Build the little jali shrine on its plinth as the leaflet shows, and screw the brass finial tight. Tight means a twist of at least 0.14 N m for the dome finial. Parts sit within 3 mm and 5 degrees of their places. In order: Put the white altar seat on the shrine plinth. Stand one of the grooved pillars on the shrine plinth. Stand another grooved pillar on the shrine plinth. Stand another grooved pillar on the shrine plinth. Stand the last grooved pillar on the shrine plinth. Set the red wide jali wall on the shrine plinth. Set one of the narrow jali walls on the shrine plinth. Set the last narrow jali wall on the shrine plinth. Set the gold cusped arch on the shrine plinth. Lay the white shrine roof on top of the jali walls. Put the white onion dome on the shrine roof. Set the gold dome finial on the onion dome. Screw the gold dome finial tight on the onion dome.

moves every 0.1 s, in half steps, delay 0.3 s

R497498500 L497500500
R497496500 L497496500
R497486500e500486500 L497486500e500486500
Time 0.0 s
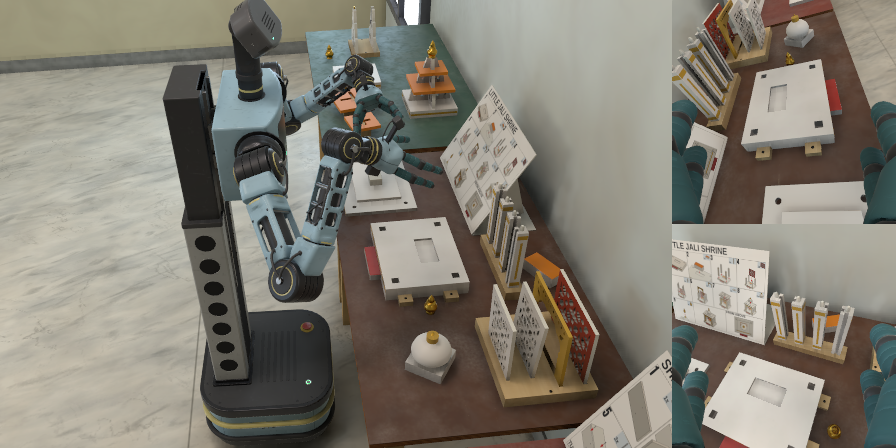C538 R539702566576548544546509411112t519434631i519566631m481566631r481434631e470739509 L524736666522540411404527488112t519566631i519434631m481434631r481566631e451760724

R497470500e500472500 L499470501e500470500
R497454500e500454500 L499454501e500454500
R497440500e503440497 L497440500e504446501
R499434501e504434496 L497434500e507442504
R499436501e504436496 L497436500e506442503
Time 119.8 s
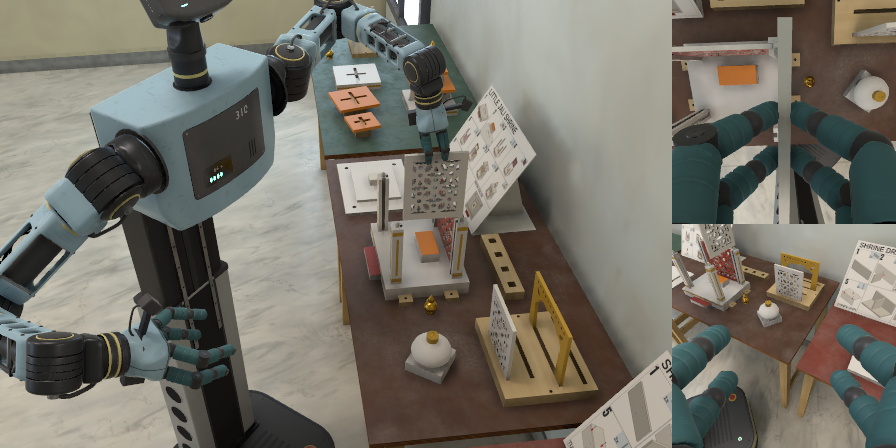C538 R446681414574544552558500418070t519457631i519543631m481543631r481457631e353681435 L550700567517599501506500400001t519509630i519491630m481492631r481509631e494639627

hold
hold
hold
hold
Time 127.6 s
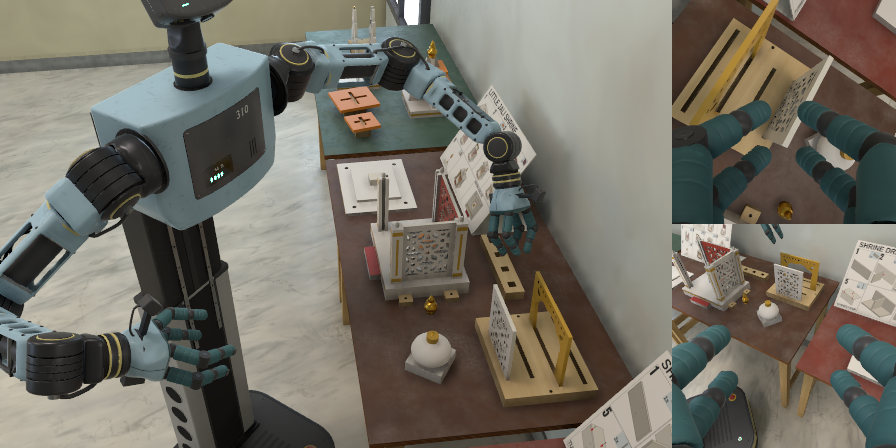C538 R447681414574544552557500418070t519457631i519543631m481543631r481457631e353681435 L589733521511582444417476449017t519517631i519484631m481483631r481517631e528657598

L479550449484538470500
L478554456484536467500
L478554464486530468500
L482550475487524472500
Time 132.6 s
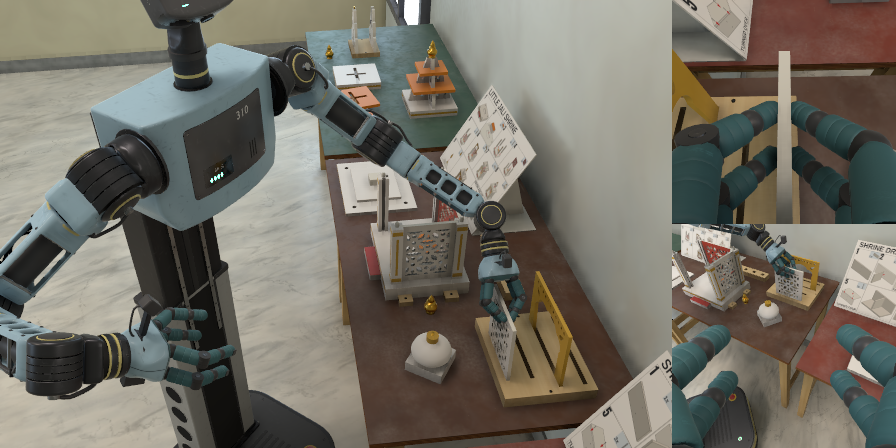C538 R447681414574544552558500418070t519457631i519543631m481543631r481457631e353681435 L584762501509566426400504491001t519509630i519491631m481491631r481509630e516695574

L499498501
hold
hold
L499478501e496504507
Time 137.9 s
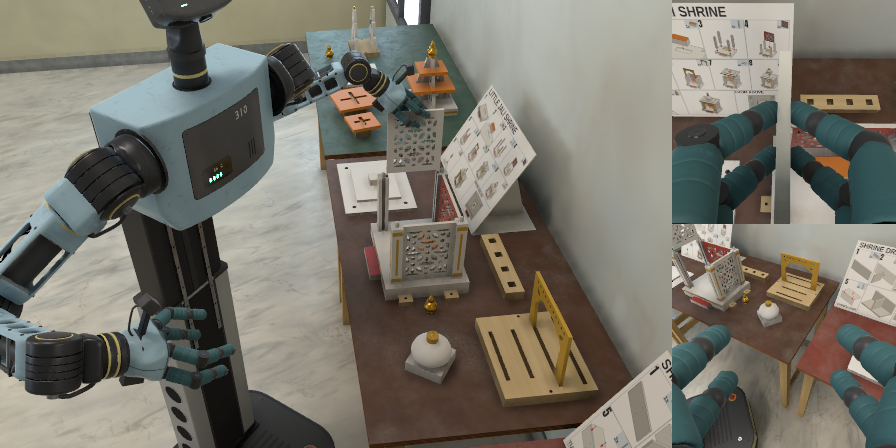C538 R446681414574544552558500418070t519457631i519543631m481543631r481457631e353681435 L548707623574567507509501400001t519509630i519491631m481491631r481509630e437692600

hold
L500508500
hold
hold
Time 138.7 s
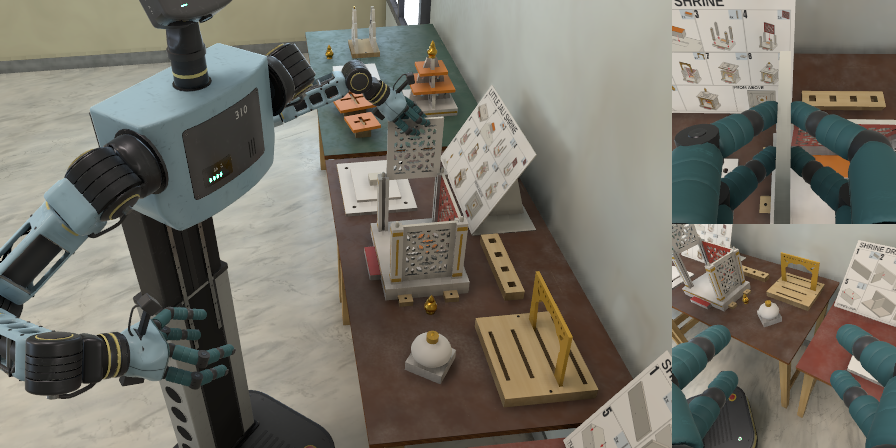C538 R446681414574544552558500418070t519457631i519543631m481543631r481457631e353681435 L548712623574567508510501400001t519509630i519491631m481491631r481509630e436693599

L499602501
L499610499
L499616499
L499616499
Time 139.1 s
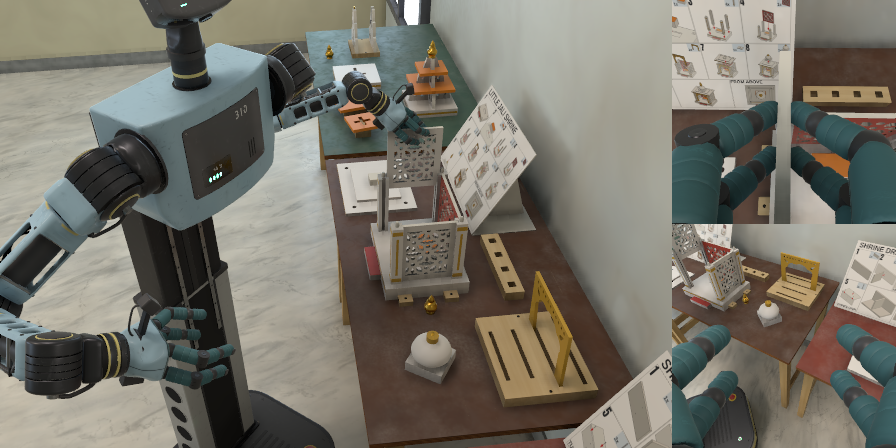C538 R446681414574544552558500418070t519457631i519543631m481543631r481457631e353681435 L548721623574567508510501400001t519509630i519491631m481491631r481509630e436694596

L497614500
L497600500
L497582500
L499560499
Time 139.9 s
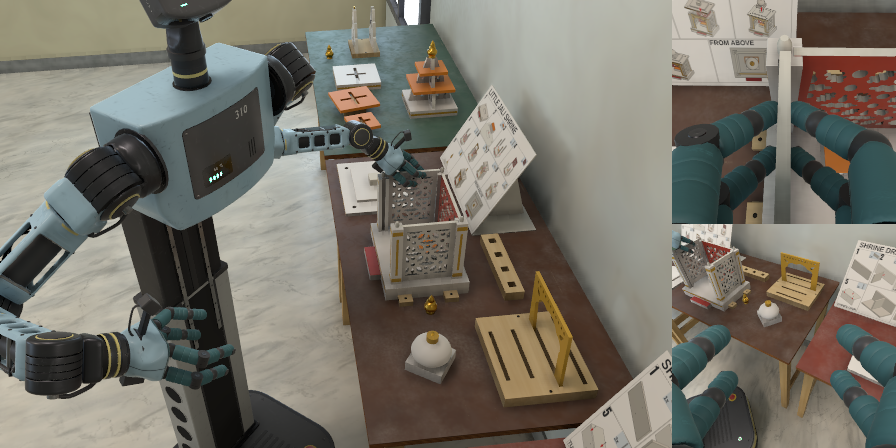C538 R446681414574544552558500418070t519457631i519543631m481543631r481457631e353681435 L548754623574567508510501400001t519509630i519491631m481491631r481509630e439700589

hold
hold
L500504503t500486494i500525486m500526485r500475485
Lt500495498i500509496m500509496r500491496
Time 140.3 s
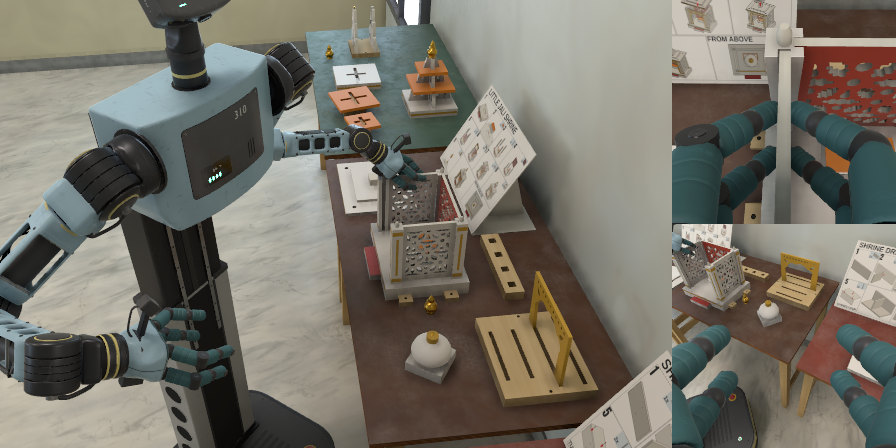C538 R446681414574543552558500418070t519457631i519543631m481543631r481457631e353681435 L548754623574567508510501400002t519509630i519491631m481491631r481509630e439700589

Lt500501500i500499500m500499500r500501500
Lt500503500i500497500m500497500r500503500
L501502501t500505500i500495500m500495500r500505500
L501502501t500506500i500493500m500493500r500506500
hold
Li500497500m500497500
hold
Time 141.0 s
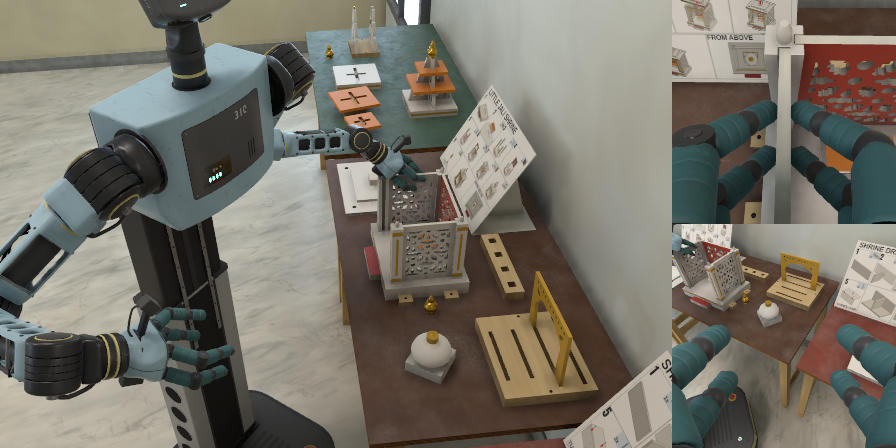C538 R446681414574544552558500418070t519457631i519543631m481543631r481457631e353681435 L548755623574567508510501400010t519513631i519487631m481487631r481513631e439700589

hold
hold
L500496500
L500474500
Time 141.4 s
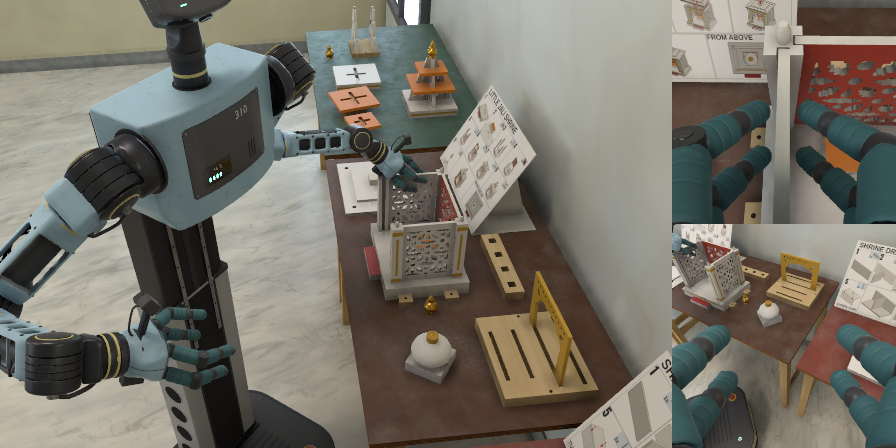C538 R446681414574544552558500418070t519457631i519543631m481543631r481457631e353681435 L548755623574567508510501400018t519517631i519483631m481483631r481517631e439700589

L501448499
L506426484500506497500
L512416465500512494500e484484515
L522416437497520492500
L531418412497528489500
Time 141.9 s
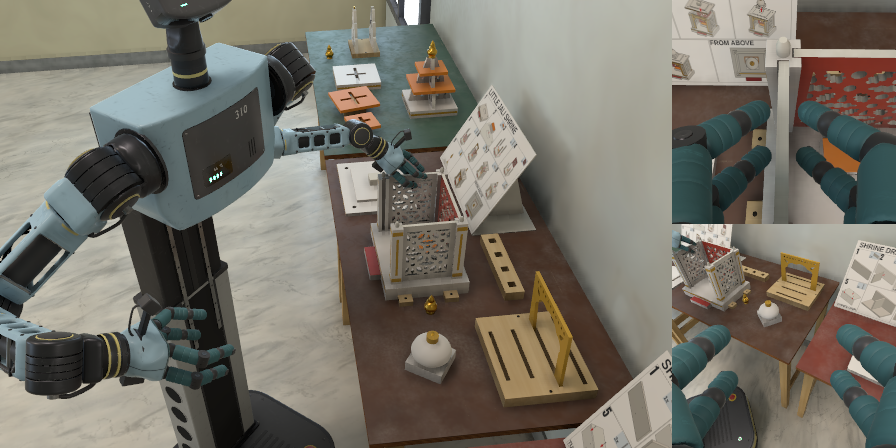C538 R446681414574544552558500418070t519457631i519543631m481543631r481457631e353681435 L548748623574567508509501400018t519517631i519483631m481483631r481517631e438699589

L537420396495534488500
L538420389495536488500
L539422385494538486500
L539420385495538485500
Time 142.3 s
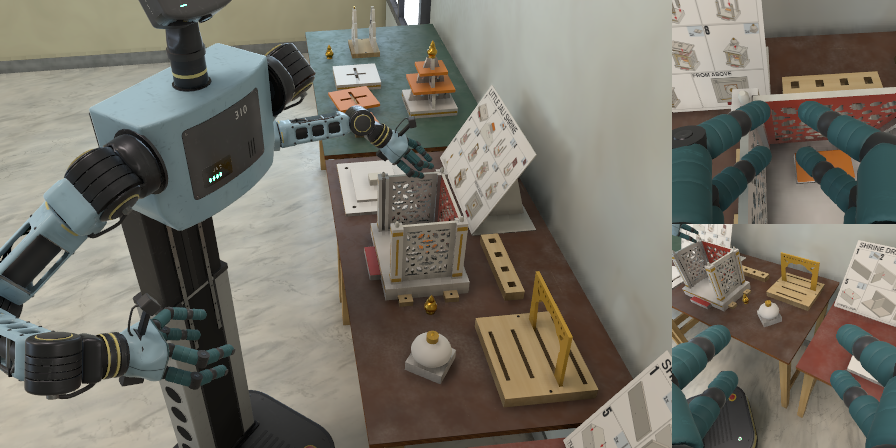C538 R446681414574544552558500418070t519457631i519543631m481543631r481457631e353681435 L552734610578563497496500400018t519517631i519483631m481483631r481517631e436697592

L539420385495538485500
L539420385494538486500
L541422386494538486500
L541422386494538486500
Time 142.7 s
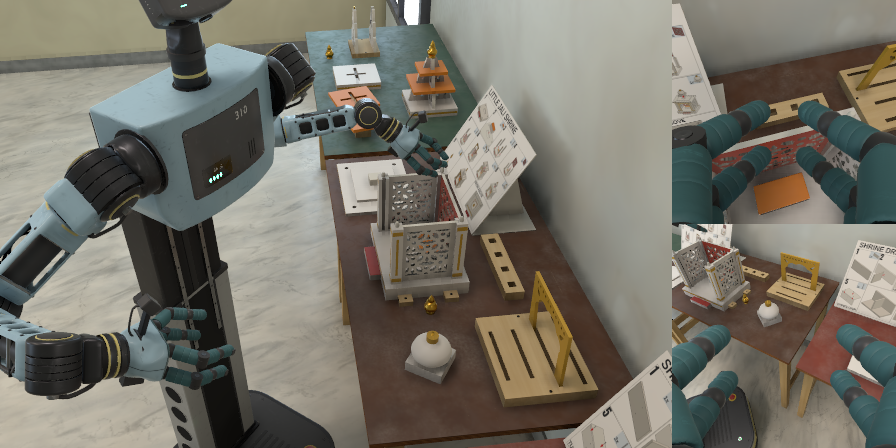C538 R446681414574544552558500418070t519457631i519543631m481543631r481457631e353681435 L559721591580557480476499403018t519517631i519483631m481483631r481517631e439697595

L541422389494538486500
L540424393494536486500
L532434408495530488500
L523448427497524489500
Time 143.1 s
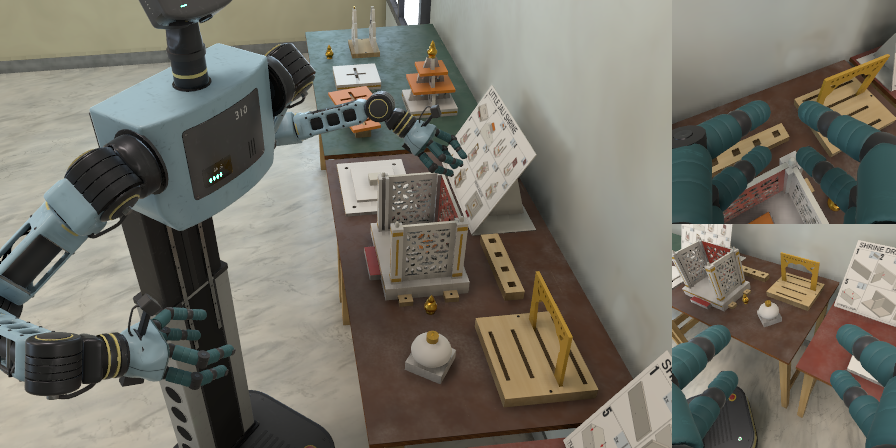C538 R446681414574544552558500418070t519457631i519543631m481543631r481457631e353681435 L565708572578550462456499410018t519517631i519483631m481483631r481517631e449699599

L515466454498516493500
Le520496510
L501492493499504499500
hold
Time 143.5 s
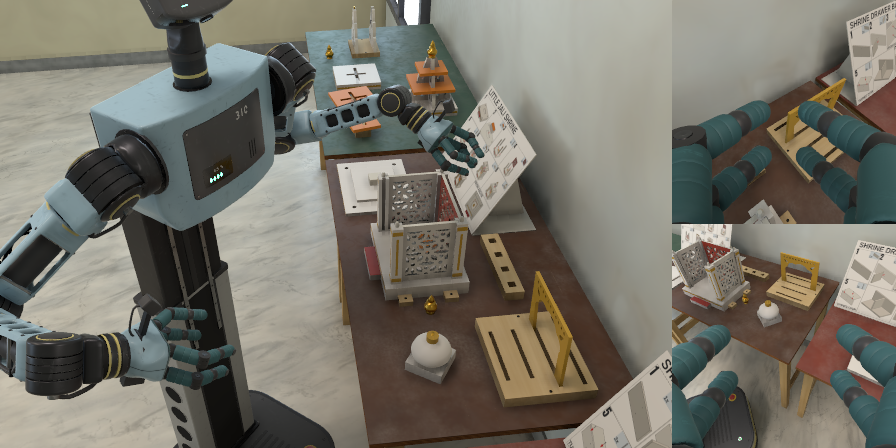C538 R447681414574544552558500418070t519457631i519543631m481543631r481457631e353681435 L569700560574545451445500417018t519517631i519483631m481483631r481517631e457701601

hold
hold
B501501502
B502502510
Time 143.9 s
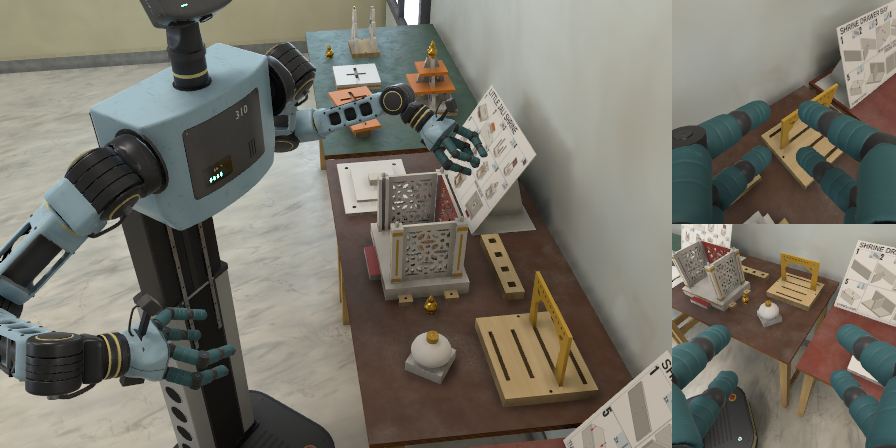C538 R446681414574544552558500418070t519457631i519543631m481543631r481457631e353681435 L570698558573544448442500418018t519517631i519483631m481483631r481517631e460700602

B505505520
L503502503 B508507531
B510510541
B512512550
B514515558
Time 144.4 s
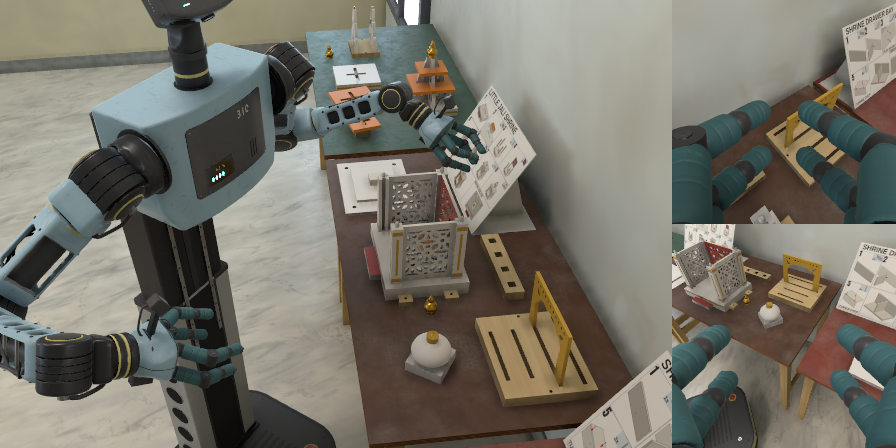C538 R452681415572543555561500421070t519457631i519543631m481543631r481457631e361681432 L570698564576544452446500416018t519517631i519483631m481483631r481517631e458700605

B516516566
B517517571
B518519575
B519520578
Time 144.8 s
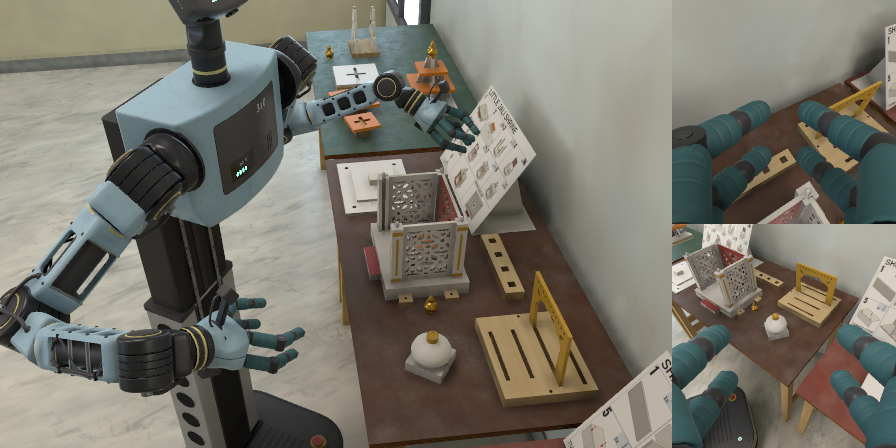C538 R478681423562543566573500431070t519457631i519543631m481543631r481457631e386681425 L570698589582544464460500408018t519517631i519483631m481483631r481517631e452700612

B519520580
B519520579
B518519577
B517518574
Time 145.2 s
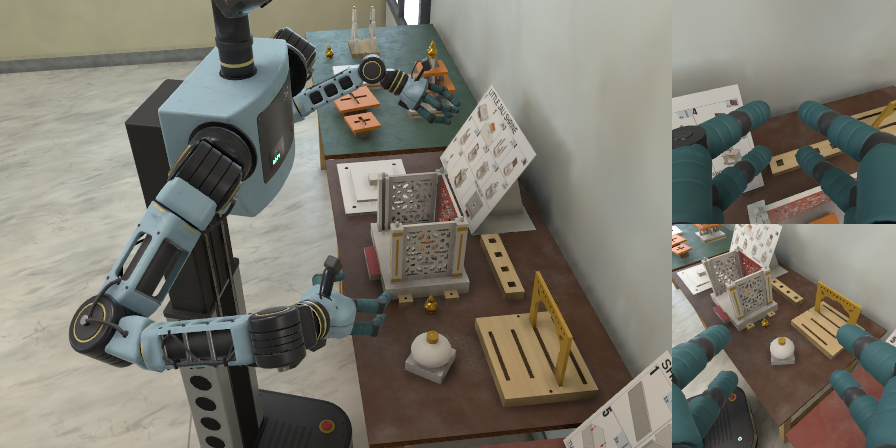C538 R511681441545544578587500450070t519457631i519543631m481543631r481457631e422681422 L562698624588544484482500402018t519517631i519483631m481483631r481517631e442700619

B516517570
B516516563
B514514556
B512512548
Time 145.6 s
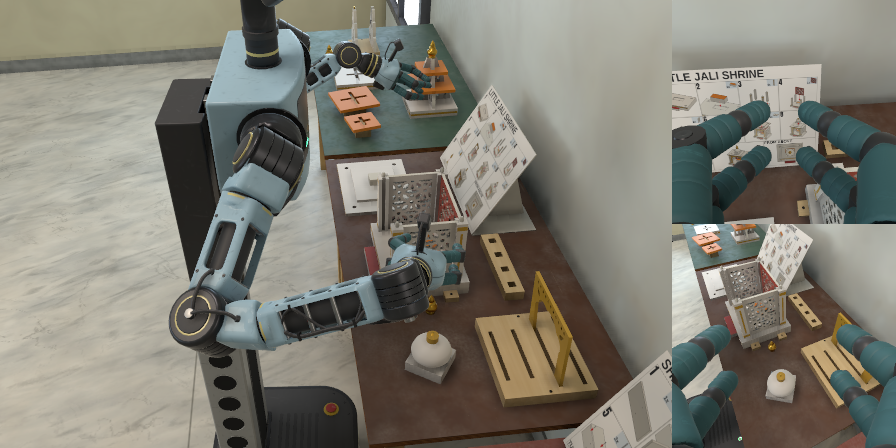C538 R536681464528544585595500469070t519457631i519543631m481543631r481457631e448681425 L549698653590544502503500400018t519517631i519483631m481483631r481517631e434700623

B509509538
B507506528
B504504518
hold
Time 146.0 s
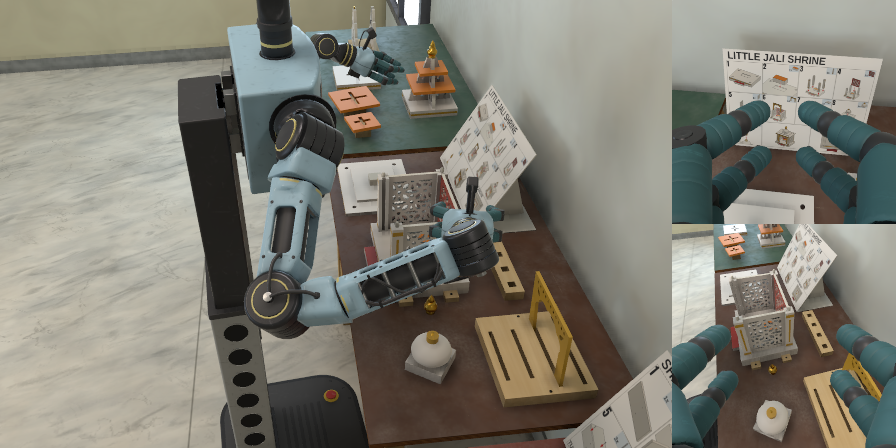C538 R553681487513544589599500486070t519457631i519543631m481543631r481457631e474681433 L534698675588544518520500402018t519517631i519483631m481483631r481517631e425700626

hold
hold
hold
hold
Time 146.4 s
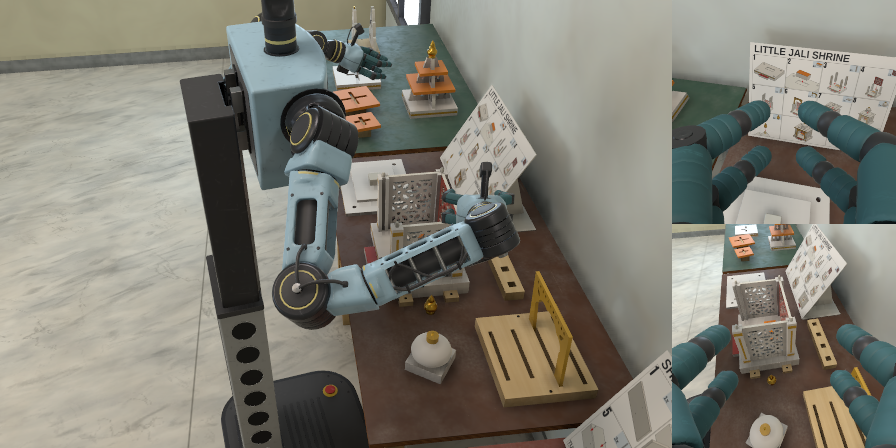C538 R558681495508544590600500491070t519457631i519543631m481543631r481457631e482681437 L527698682587544523526500403018t519517631i519483631m481483631r481517631e422700626

hold
hold
hold
hold
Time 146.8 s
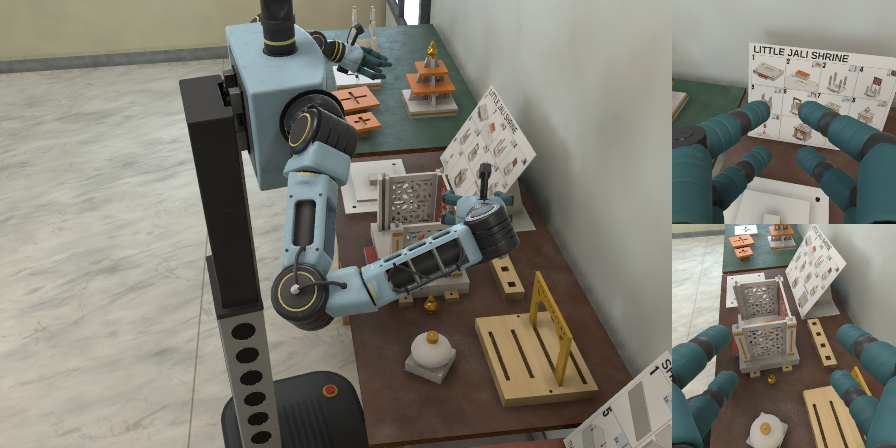C538 R558681494508544590600500491070t519457631i519543631m481543631r481457631e481681437 L527698682587544523526500403018t519517631i519483631m481483631r481517631e422700626

R516522503493498499500t500513500i500488500m500488500r500512500
R536546508487496499500
R562572512477496498500t500512500i500488500m500488500r500512500
R577592516472494499500t500512500i500488500m500488500r500512500
R587604517467494497500t500512500i500488500m500488500r500512500
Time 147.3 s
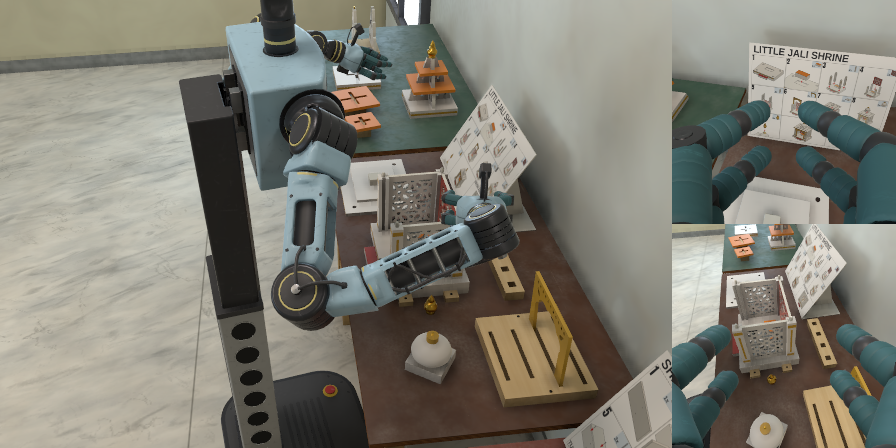C538 R559683495507545589600500492060t519462631i519539631m481538631r481461631e484680436 L527698682587544523526500403018t519517631i519483631m481483631r481517631e422700626

R590610519466494496500t500512500i500488500m500488500r500512500
R592612518466494496500t500502499i500496499m500496499r500505499
R591614512464496495500t500509497i500485495m500485495r500516495
R591614507463496493500t500502499i500496499m500496499r500504499
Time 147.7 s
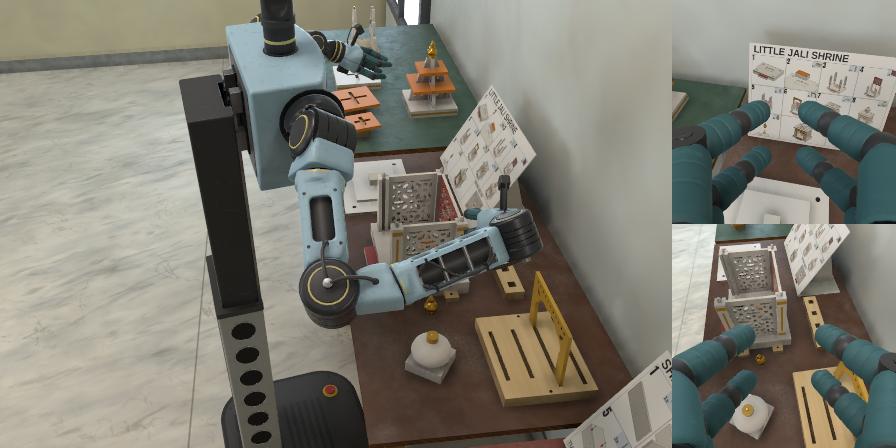C538 R571697498504557582600499497031t519478631i519525631m481524631r481475631e498673433 L527698682587544523526500403018t519517631i519483631m481483631r481517631e422700626

R592612508463496493500t500511497i500485495m500485495r500515495
R591612515463496493500t500498502i500502502m500503502r500497502
R592612521463494496500t500503499i500493498m500493498r500507498
R590610525463494496500t500495502i500506503m500507503r500493503
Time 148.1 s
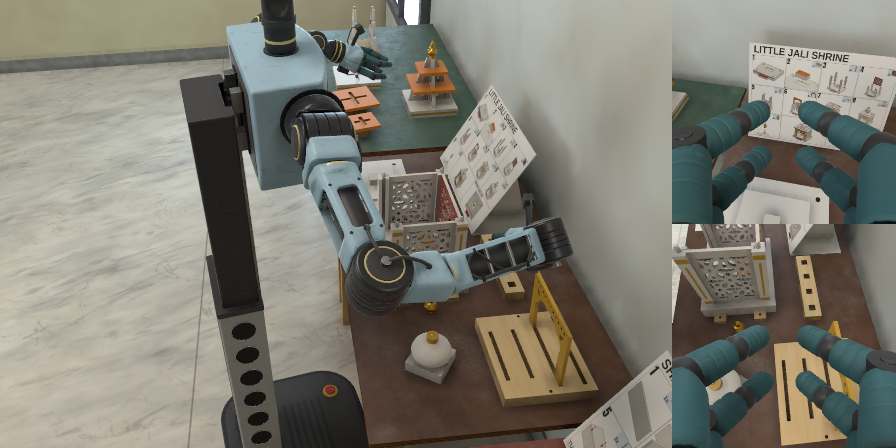C538 R586717500501571570600497501014t519484629i519515629m481514629r481486629e515672437 L527698682587544523526500403018t519517631i519483631m481483631r481517631e422700626

R586604524464494495500m500505502
R573588520469494496500
R558570517474496496500
R534542510
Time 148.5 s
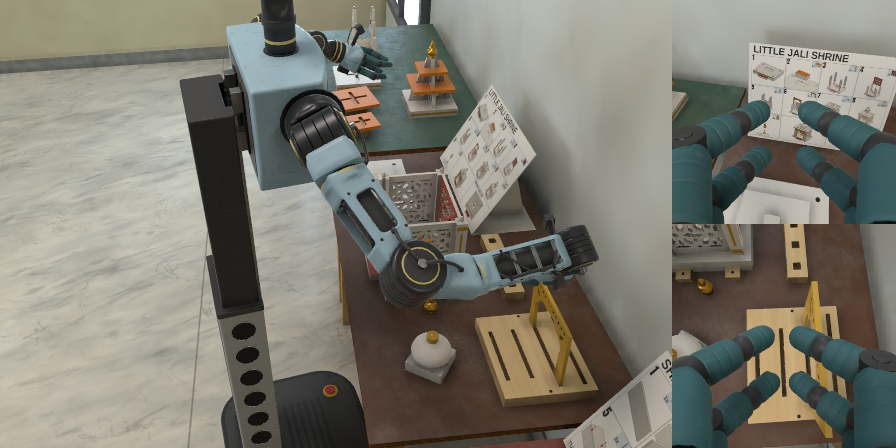C538 R601735502500583556600496506011t519485630i519512629m481512629r481488629e529682453 L527698682587544523526500403018t519517631i519483631m481483631r481517631e422700626

R517520505
hold
R500502500497500497500
hold
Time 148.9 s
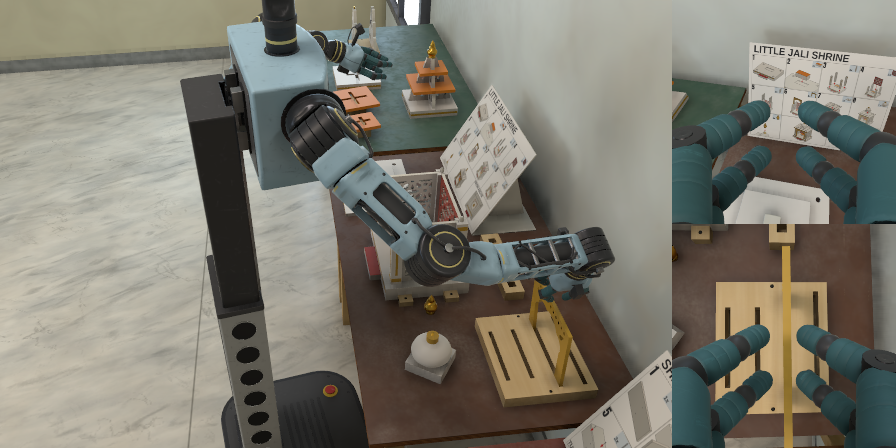C538 R610746504500589545600496509017t519483631i519516631m481517631r481483631e537683463 L527698682587544523526500403018t519517631i519483631m481483631r481517631e422700626

hold
R497516503
R497534503
R496548504
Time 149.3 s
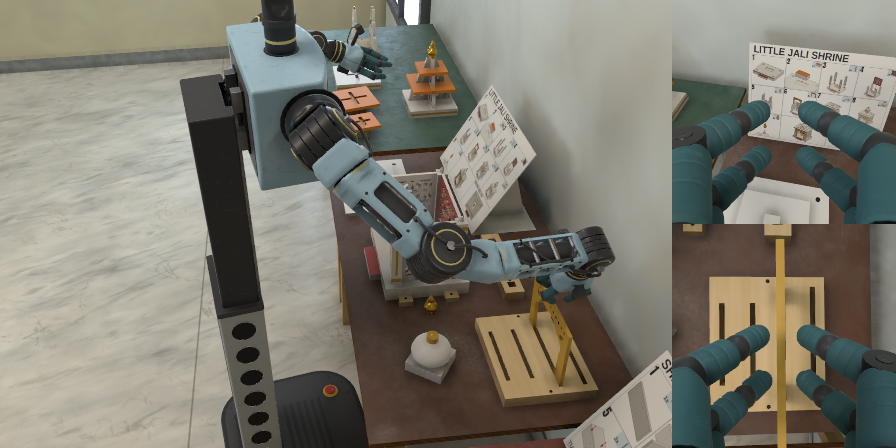C538 R611747504501590544599495509017t519483631i519516631m481517631r481483631e537683463 L527698682587544523526500403018t519517631i519483631m481483631r481517631e422700626

R496552504
R497550506
R497544503
R497532503
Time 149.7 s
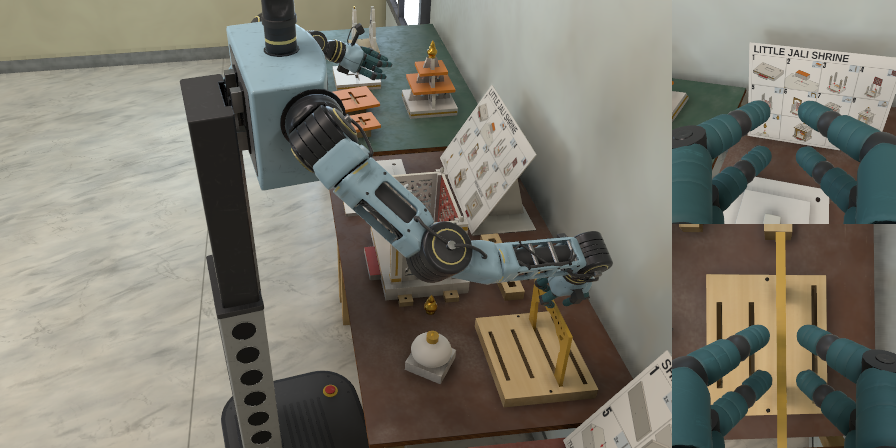C538 R611753505500590544599495509017t519483631i519516631m481517631r481483631e537685467 L527698682587544523526500403018t519517631i519483631m481483631r481517631e422700626

R499518501
R499508501
hold
R499500499
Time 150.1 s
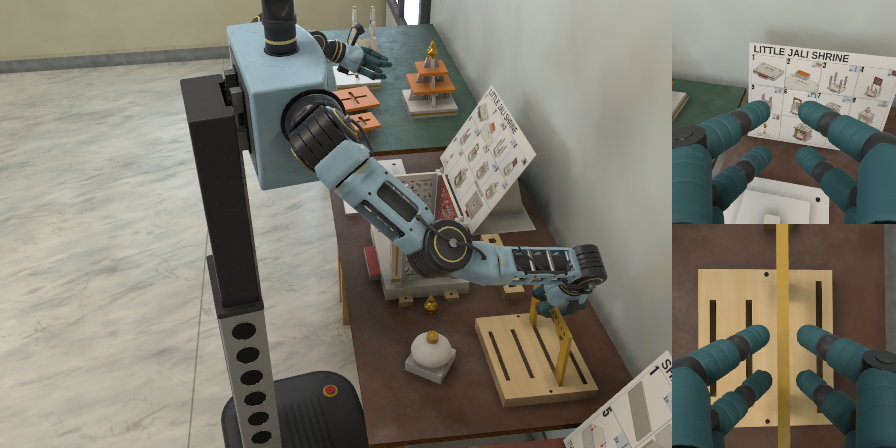C538 R610760506500590544599495509017t519483631i519516631m481517631r481483631e538686470 L527698682587544523526500403018t519517631i519483631m481483631r481517631e422700626

Rt500504500i500496500m500496500r500505500
hold
Rm500496500
Rt500504500i500496500m500496500r500505500
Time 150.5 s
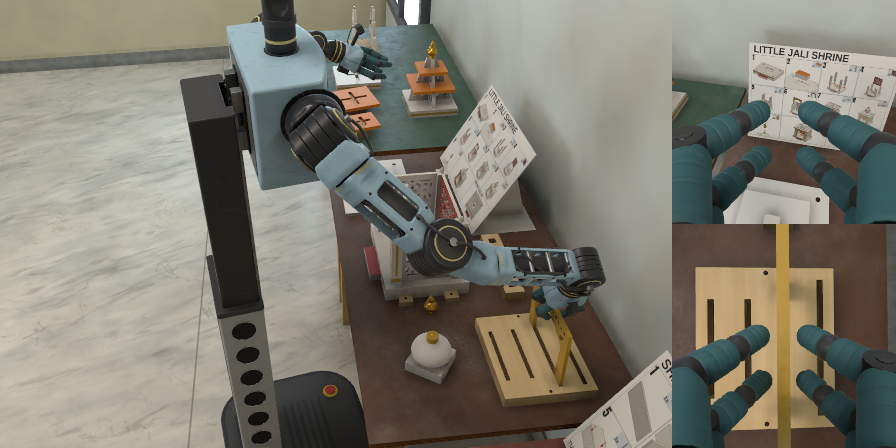C538 R610760506501590544599495509016t519483631i519516631m481516631r481484631e538686471 L527698682587544523526500403018t519517631i519483631m481483631r481517631e422700626

Rt500504500i500496500m500496500r500505500
Ri500496500m500496500
Rt500504500i500501500m500498500r500499500
Rt500503499i500493498m500493498r500507497
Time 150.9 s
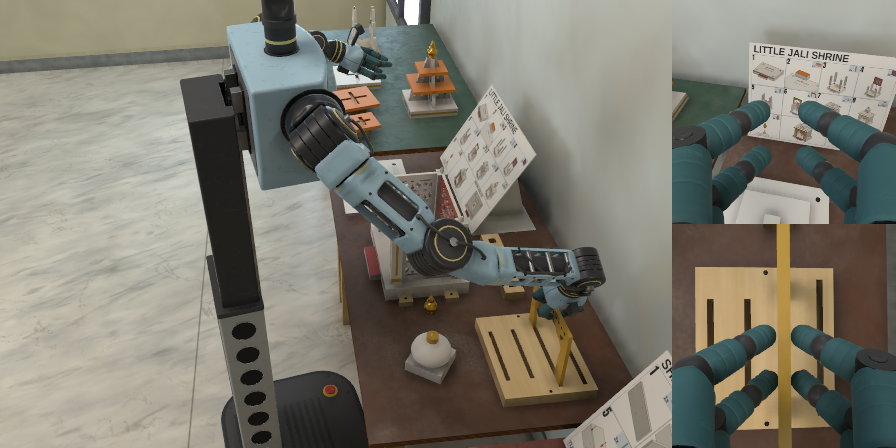C538 R611760506501590544599495509007t519489631i519512631m481512631r481489631e538686471 L527698682587544523526500403018t519517631i519483631m481483631r481517631e422700626

Rt500512494i500480490m500481490r500520489
Rt500519489i500469481m500470481r500531481
Rt500520488i500468479m500468479r500532479
Rm500469480
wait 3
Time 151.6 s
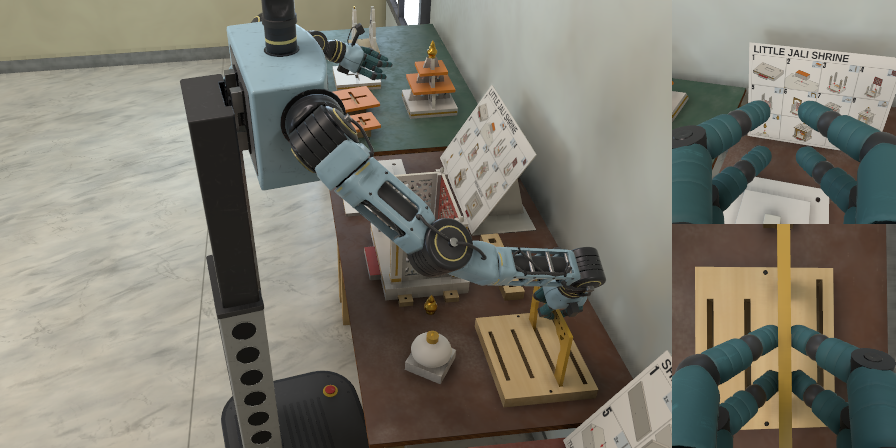C538 R611760506501590544599495509001t519492630i519509630m481509630r481492630e538686471 L527698682587544523526500403018t519517631i519483631m481483631r481517631e422700626

hold
R499496499
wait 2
R497478500
R497458500
R493436502
R489422506
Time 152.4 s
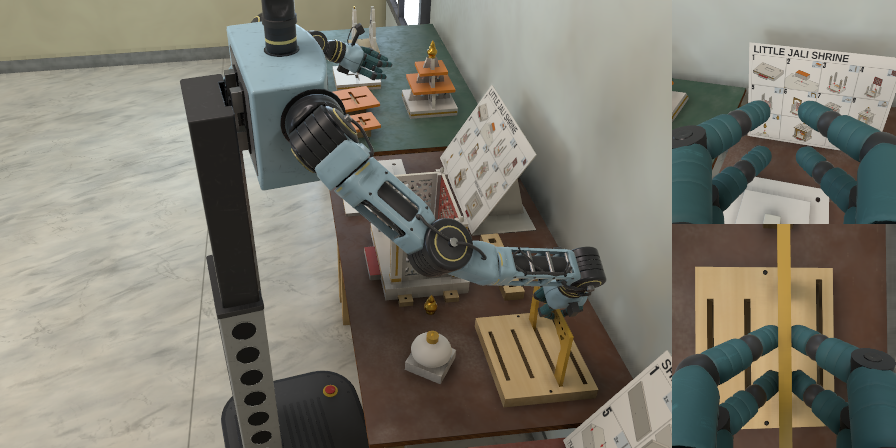C538 R611760506501590544599495509001t519492630i519509630m481509630r481492630e538686470 L527698682587544523526500403018t519517631i519483631m481483631r481517631e422700626

R477406520
R464392534
R454380548e485474451
R446376554
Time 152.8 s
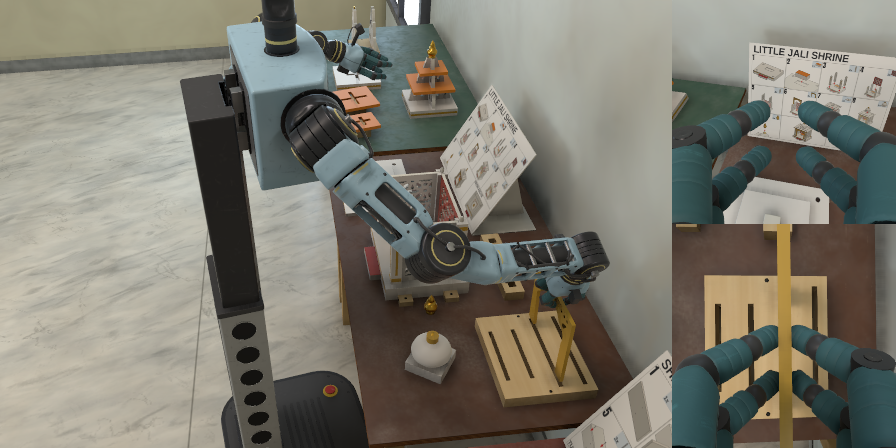C538 R609748507501590543599495509001t519492630i519509630m481509630r481492630e536684463 L527698682587544523525500403018t519517631i519483631m481483631r481517631e422700626

R445374555502498504500
R443374557
R443372557
R442374558
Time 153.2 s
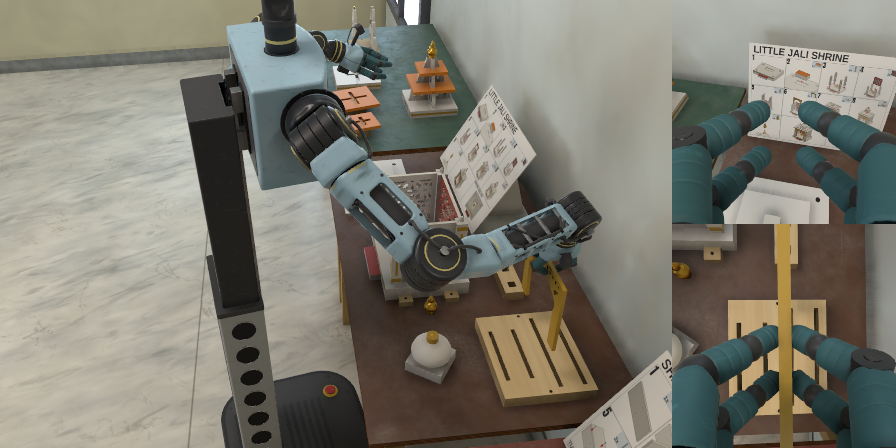C538 R603731513502590543599494509001t519492630i519509630m481509630r481492630e534681457 L527698682587544523525500403018t519517631i519483631m481483631r481517631e422700626

R435386566
R426402576
R415428588
R406452598502500504500
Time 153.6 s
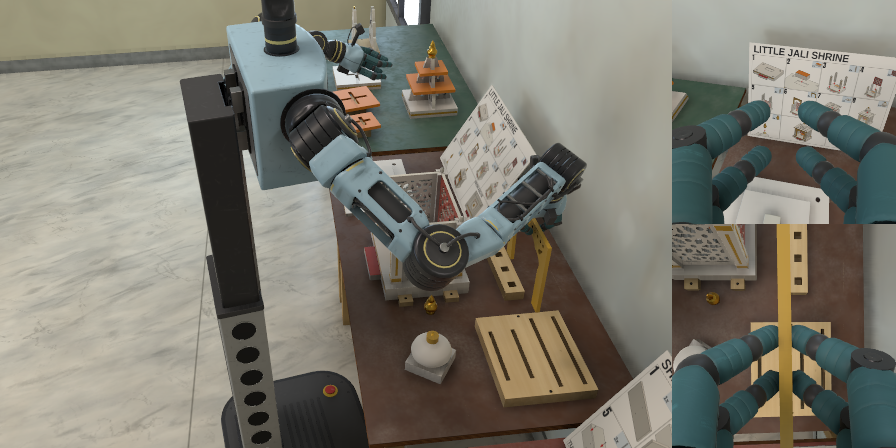C538 R594711523501590543599495509001t519492630i519509630m481509630r481492630e534677454 L527698682587544523526500403018t519517631i519483631m481483631r481517631e422700626

R401474604t500518490i500469479m500469479
R396486606
R396494606500498503500
R396496606
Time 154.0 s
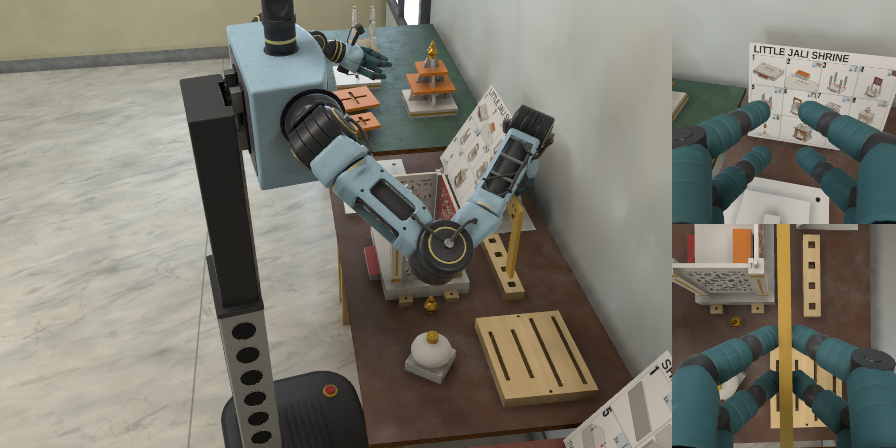C538 R579699539500590543600496509001t519492630i519509630m481509630r481492630e537678458 L527698682587544523526500403018t519517631i519483631m481483631r481517631e422700626

R396498606
R396498606503500503500
R396498606503500503500
R396498606
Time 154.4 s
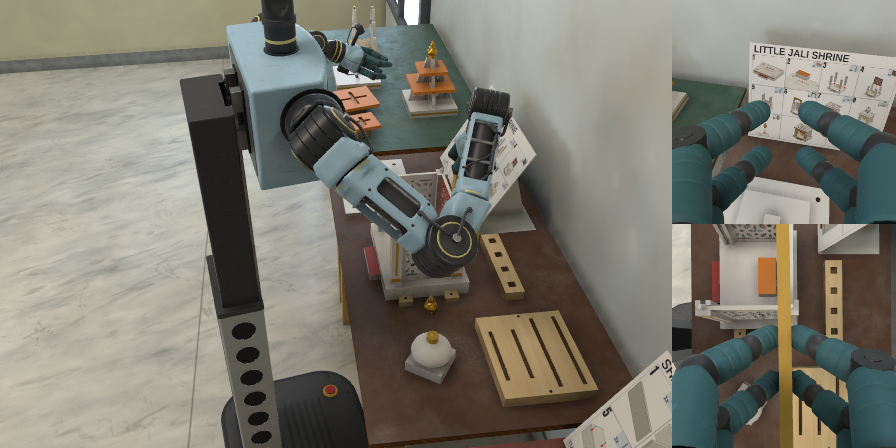C538 R562699556499590543600497509001t519492630i519509630m481509630r481492630e540682468 L527698682587544523526500403018t519517631i519483631m481483631r481517631e422700626

R396498606
R396498606500500503500
R398498602
R403502596e498504603
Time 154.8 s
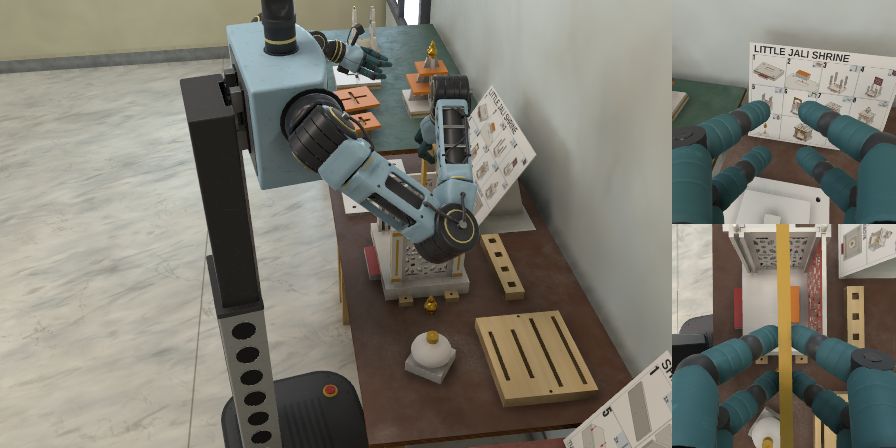C538 R546699574498590543600498509001t519492630i519509630m481509630r481492630e543686483 L527698682587544523526500403018t519517631i519483631m481483631r481517631e422700626

R423516576
R447528549
R470526524
hold
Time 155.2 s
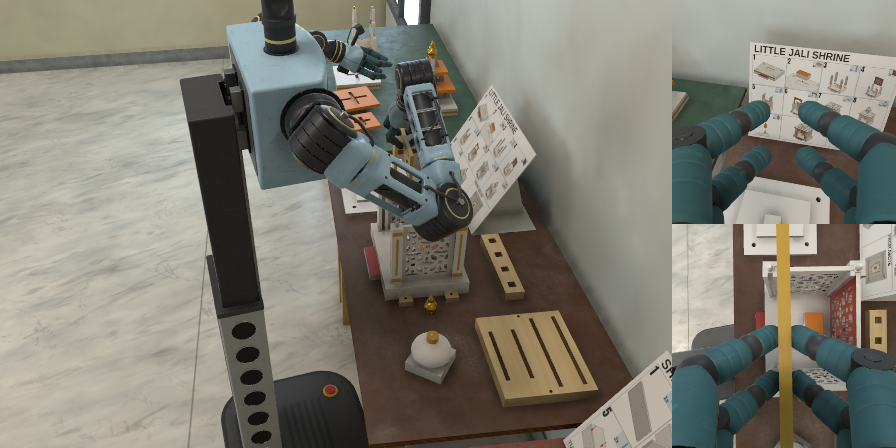C538 R530700590497591542600499509001t519492630i519509630m481509630r481492630e543687501 L527698682587544523526500403018t519517631i519483631m481483631r481517631e422700626

R496506499
R499502499501498501500
hold
hold
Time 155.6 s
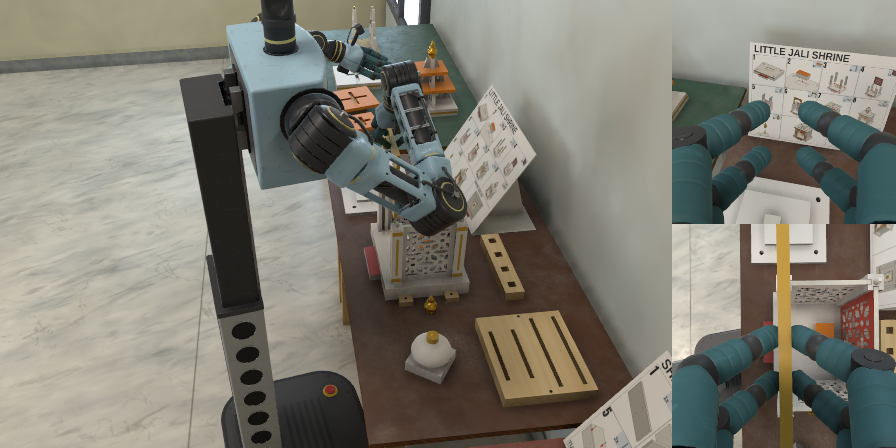C538 R527703594497590543600499509001t519492630i519509630m481509630r481492630e541688503 L527698682587544523526500403018t519517631i519483631m481483631r481517631e422700626

hold
L498496490500510500500t500513500i500488500m500488500r500512500
L499496483501520501500t500524500i500476500m500476500r500524500
L502496474503532503500t500524500i500475500m500475500r500525500
